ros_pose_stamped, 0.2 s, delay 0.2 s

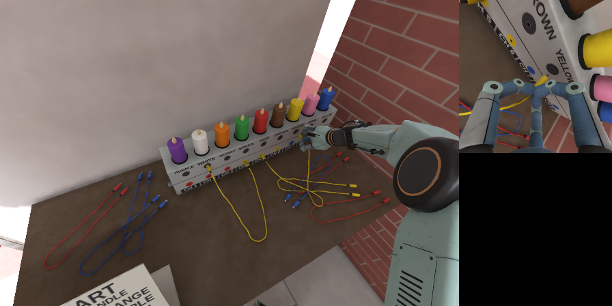R 677 252 125, 39 56 -73, 92 -19 35, 1, tips 0 -9 132, 5 3 129, -8 6 133. Base. Head 30 51. Camera 39 248 714, 54 32 -78, 51 -86 0
pose: {position: {x: 0.6768, y: 0.2520, z: 0.1254}, orientation: {x: -0.681, y: -0.632, z: -0.361, w: 0.079}}
gripper: {position: 0.0009}
thumb: {thumb_x: 0.0000, thumb_y: -0.0093, thumb_z: 0.1323}
index: {index_x: 0.0048, index_y: 0.0031, index_z: 0.1292}
middle: {middle_x: -0.0081, middle_y: 0.0065, middle_z: 0.1328}
base: {forward: 0.0000, left: 0.0000, turn_left: 0.000}
head: {pan: 0.530, tilt: 0.890}

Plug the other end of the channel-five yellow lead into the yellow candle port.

pose: {position: {x: 0.6843, y: 0.2646, z: 0.1258}, orientation: {x: -0.683, y: -0.631, z: -0.360, w: 0.074}}
gripper: {position: 0.0000}
thumb: {thumb_x: 0.0000, thumb_y: 0.0026, thumb_z: 0.1233}
index: {index_x: -0.0060, index_y: -0.0030, index_z: 0.1202}
middle: {middle_x: 0.0070, middle_y: -0.0046, middle_z: 0.1187}
